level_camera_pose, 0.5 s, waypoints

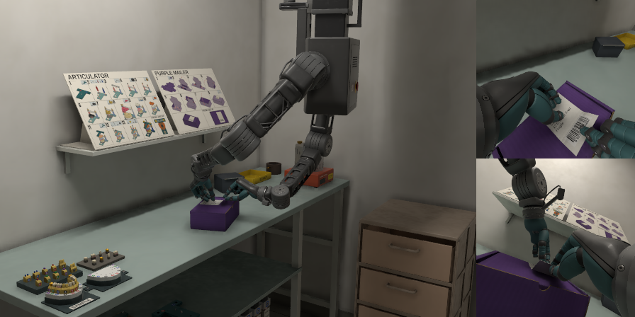R -42 568 2035, -80 54 24, -46 -83 32, 0, tips 16 40 123, 18 50 125, 6 45 63, -10 43 55. L -113 578 2051, 43 87 25, 70 -15 -69, 15, tips 15 -31 125, 23 -63 125, 6 -59 124, -10 -40 66. Base. Camera 671, 0 20 98, 100 0 0
R489642759420554524454417532000t500500500i500500500m500500500r500500500 L472645763543587525570485431015t500500500i500500500m500500500r500500500 B500500500

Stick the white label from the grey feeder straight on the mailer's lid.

R489641759420555524454417532000t500496500i500505500 L472646762543587524570484431019m499491504
